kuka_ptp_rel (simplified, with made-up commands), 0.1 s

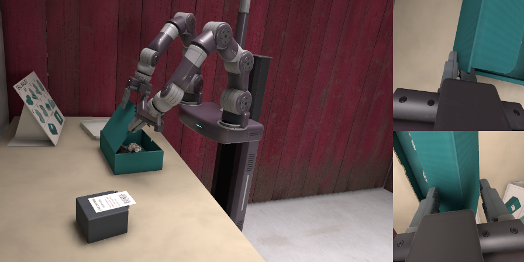R joints -27 4 25 103 -14 35 -52, 428 -35 223, 28 -1 -96, 96 -1 28, 65. L joints 9 7 37 103 78 41 -175, 471 109 185, 38 -59 -71, -88 1 -48, 7. Torso joints 664. Base. Camera 859 1165 551, -51 -80 -30, -86 50 11

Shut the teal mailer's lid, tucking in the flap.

R: PTP_REL {A1 0.50, A2 1.19, A3 -0.06, A4 -0.84, A5 0.95, A6 0.13, A7 -1.21}
R: GRIP(37.3)
L: GRIP(4.7)
